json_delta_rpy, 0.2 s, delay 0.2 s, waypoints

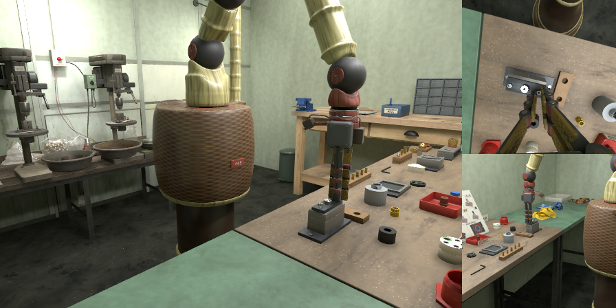R 597 -25 905, 0 0 -100, -34 94 0, 8. Base. Camera 963 -682 1174, -74 63 -23, 65 76 -1

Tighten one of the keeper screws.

{"arm": {"position": {"x": -0.1, "y": -4.6, "z": 0.3}, "rotation": {"roll": 0.1, "pitch": 0.0, "yaw": -39.2}, "grip": 0.10}, "base": {"forward": 0.1, "left": 0.1, "turn_left": 0.0}}
